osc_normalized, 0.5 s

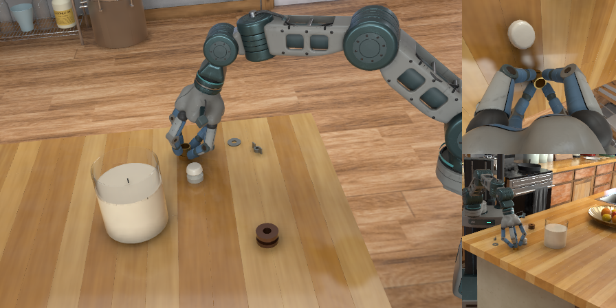R 749 262 29, 29 24 -93, 96 -12 27, 22, tips 0 -20 157, 21 0 157, 0 21 158, -20 0 156. Camera -2 940 720, 55 -60 -58, -77 -64 -6

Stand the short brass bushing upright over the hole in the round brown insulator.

[-0.264, 0.082, 0.299, -0.029, 0.030, 0.071, 0.92, 0.000, 0.000, 0.000, 0.000, 0.000, 0.000, 0.000, 0.000, 0.000, -0.008, 0.000, 0.000]
